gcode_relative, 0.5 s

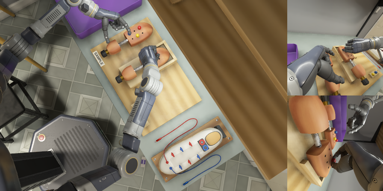R 694 97 95, 70 12 -71, -14 99 3, 3, tips 13 34 124, 16 59 126, 7 45 63, -10 43 56, -22 42 51. L 598 239 136, -14 -80 -58, -98 18 -1, 59, tips 15 4 125, 15 -97 125, 6 -44 74, -10 -40 66, -21 -39 60. Base. Camera 421 -196 1329, 10 13 -99, 83 -56 1

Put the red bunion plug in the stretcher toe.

T1 G91 G1 X-5.4 Y-6.2 Z19.1 A2.2 B2.4 C-2.8 S18.1
T1 M100 (thumb) -1.1 -19.7 1.9
T1 M100 (index) -2.0 20.3 2.1
T1 M100 (middle) 0.0 -1.0 4.1
T1 M100 (ring) 0.1 -2.8 3.1
T1 M100 (little) 0.1 -2.0 2.1
T2 G91 G1 X0.1 Y0.1 Z0.0 A0.0 B0.0 C0.0 S59.3
